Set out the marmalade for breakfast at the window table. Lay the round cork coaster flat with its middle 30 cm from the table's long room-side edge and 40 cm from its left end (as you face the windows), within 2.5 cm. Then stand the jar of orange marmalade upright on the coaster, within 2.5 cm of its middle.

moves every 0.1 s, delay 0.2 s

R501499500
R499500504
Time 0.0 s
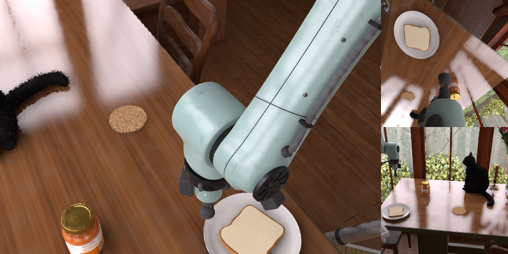C547 R508643340500600500472500404040e566522357

R496503511
R492506521
R488510531
R484513540
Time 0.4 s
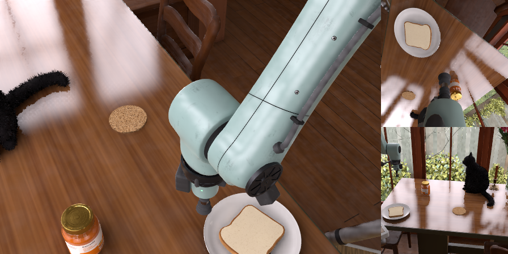C547 R505645344500600500472500404040e564523359

R482514545
R481515547
R480515547
R480515547
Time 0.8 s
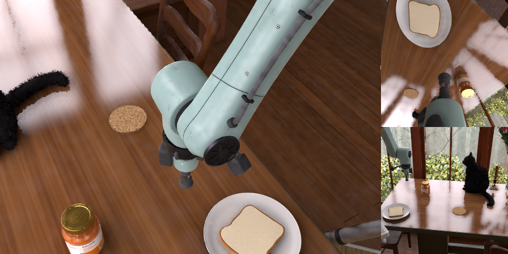C547 R497651363500600500472500404040e554527369

R481516547
R481516547
R480515547
R480515548
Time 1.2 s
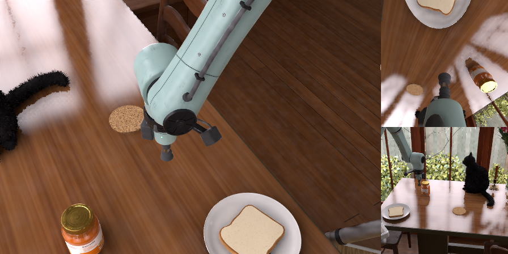C547 R488659384500600500473500404040e545534380

R481515547
R481515547
R480515547
R480515547
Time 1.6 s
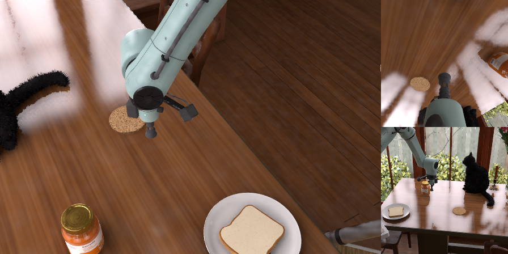C547 R479666405501600500472500404040e537543394

R481515547
R481516547
R480518546
R482520542
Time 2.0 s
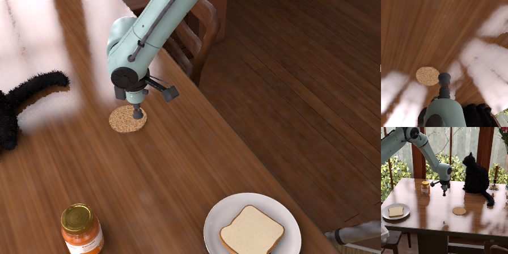C547 R470673427501600500472500404040e531555408

R484522538
R487523530
R492523521
R496519512
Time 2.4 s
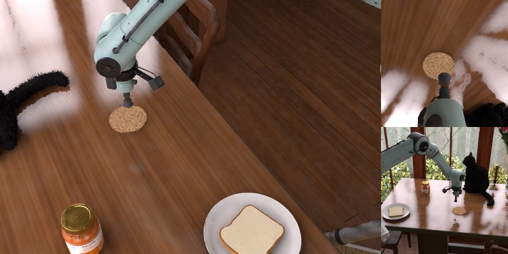C547 R462684443501600500472500404040e528570419

R498514505
R499507501
R501502500
hold
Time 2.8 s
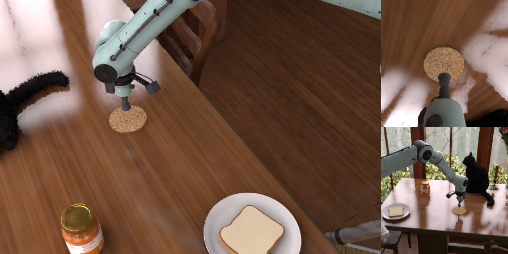C547 R461690447500600500472500404040e526578422

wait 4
R501498499
R501497499
R501498499
hold
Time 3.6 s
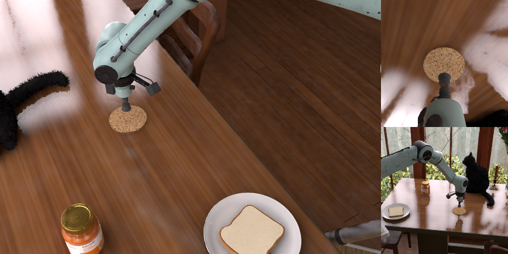C547 R461690447500600500472500404040e527577422

hold
R501503500
R501508500
R501512500
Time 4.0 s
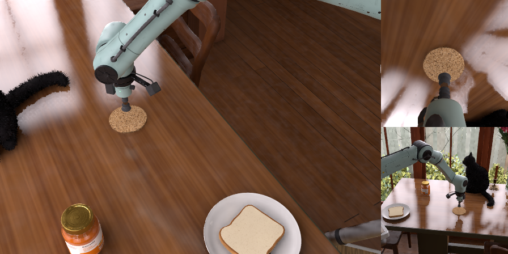C547 R461691447500600500472500404040e526578422

R501513500500500501460
R501513500
R501510500
R501507500
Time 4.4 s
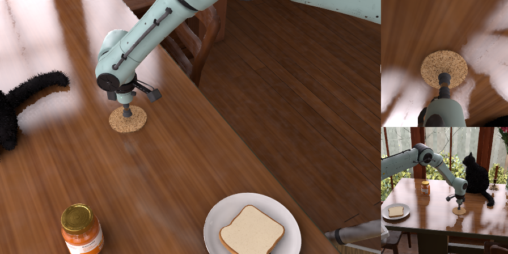C547 R461697447500600500472500404040e526583422

R501504500
R501501500
R500500500
hold
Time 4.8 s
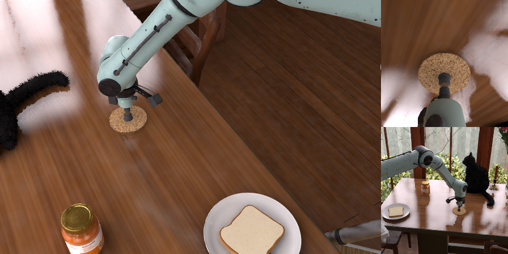C547 R461699447500600500472500404000e525585422

hold
R501494499
R501487497
R502479489
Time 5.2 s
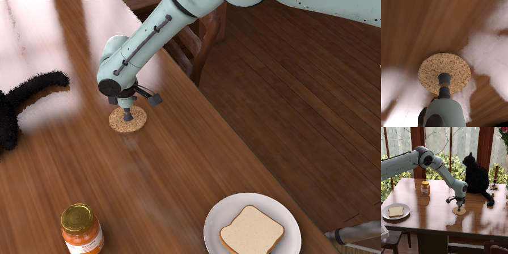C547 R461699447500600500472500404000e525584422

R504477480
R505481466
R506490455
R507495449
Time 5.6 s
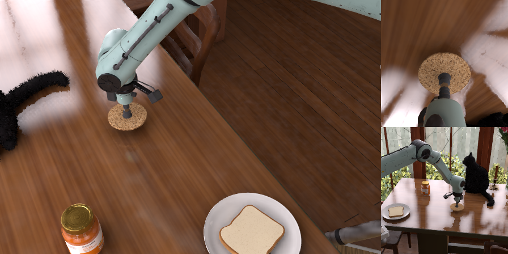C547 R462690438499600500472500404000e526574416

R507498449
R507499451
R507499454
R506501459
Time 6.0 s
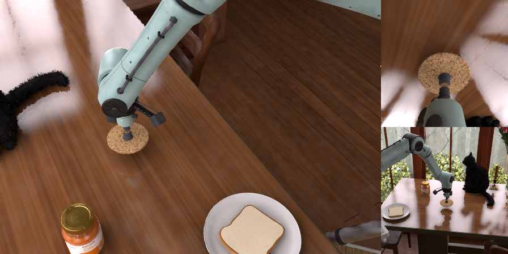C547 R465690416500600500472500404000e525569401

R506505464
R505510472
R504514479
R502515487
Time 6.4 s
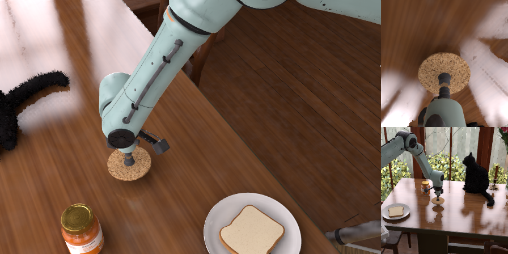C547 R468692400500600500473500404000e525569390

R501514493
R501511497
R501507499
R501503500
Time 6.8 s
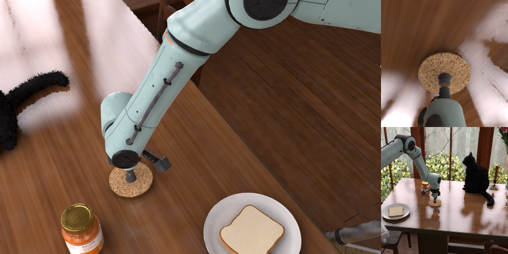C547 R468699396500600500472500404000e524574388

hold
hold
R501500500500500500530
hold
hold
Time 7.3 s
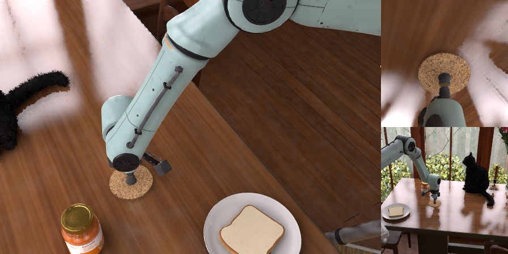C547 R468699396500600500472500404000e524574388

hold
hold
hold
hold
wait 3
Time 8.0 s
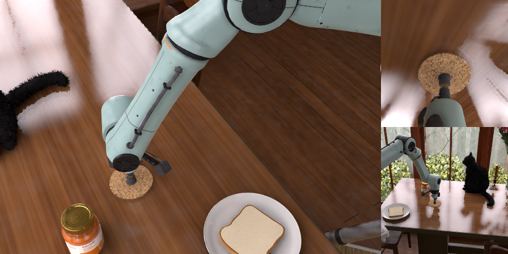C547 R468700396500600500472500404040e524575388

R501499501
R501500501
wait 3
R501492500
R501484500
R500474500
R500464499
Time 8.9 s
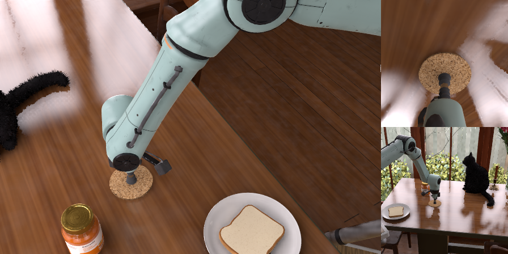C547 R468698396500600500472500404040e525572388

R500456498
R498451494
R494452487
R490457479e511478494
